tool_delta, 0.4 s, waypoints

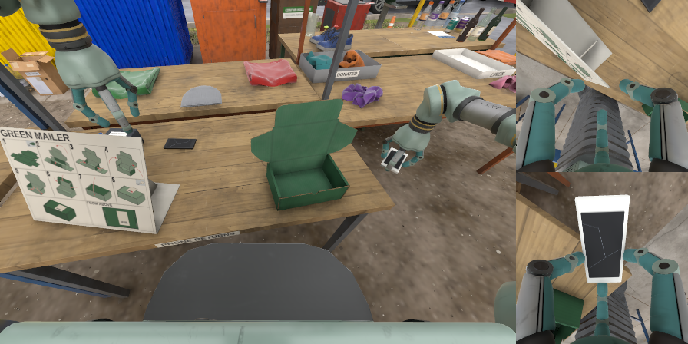R 476 488 453, 1 100 -1, 28 -1 -96, 61, tips 0 -37 146, 38 20 146, -30 18 145. L -319 257 374, 0 100 -1, 34 1 94, 59, tips 0 38 147, 32 -19 147, -33 -19 146. Base. Head 0 50. Camera 1375, 0 77 64, 100 0 0

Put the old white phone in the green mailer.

R500499500500500500485t501524492i472474486m515491495 L501500501500500500501t500500500i500500500m500500500 B498580362
